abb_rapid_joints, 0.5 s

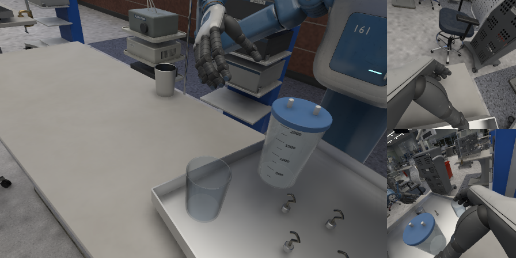R joints 22 50 -3 132 84 -73 54, 557 -171 321, -18 75 -64, 98 21 -3, 136, tips 21 -27 168, 30 161 170, 6 161 171, -18 161 166, -39 156 139. L joints 18 49 -11 105 27 -81 129, 792 532 100, 69 -33 -65, -2 -90 43, 136, tips 21 15 175, 30 -148 177, 6 -149 178, -18 -150 173, -40 -147 146. Torso joints 437. Camera 1074 184 547, -58 -57 -58, -74 66 9
T_ROB_R: MoveAbsJ [21.5,49.6,-3.2,132.4,84.4,-72.8,54.2], vmax, fine, tool0;
T_ROB_R: g_MoveTo 136.3;
T_ROB_R: Set_thumb [21.2,-27.3,168.4];
T_ROB_R: Set_index [29.7,160.7,169.6];
T_ROB_R: Set_middle [5.7,160.6,171.1];
T_ROB_R: Set_ring [-18.0,161.4,165.6];
T_ROB_R: Set_little [-39.3,156.4,139.5];
T_ROB_L: MoveAbsJ [18.2,49.2,-10.7,104.9,26.6,-80.6,129.3], vmax, fine, tool0;
T_ROB_L: g_MoveTo 136.3;
T_ROB_L: Set_thumb [21.3,15.4,175.3];
T_ROB_L: Set_index [29.9,-148.4,177.0];
T_ROB_L: Set_middle [5.6,-149.0,177.9];
T_ROB_L: Set_ring [-17.8,-149.9,172.6];
T_ROB_L: Set_little [-39.9,-147.0,145.9];
Set_torso [437.5];

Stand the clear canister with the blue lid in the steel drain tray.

Stop;
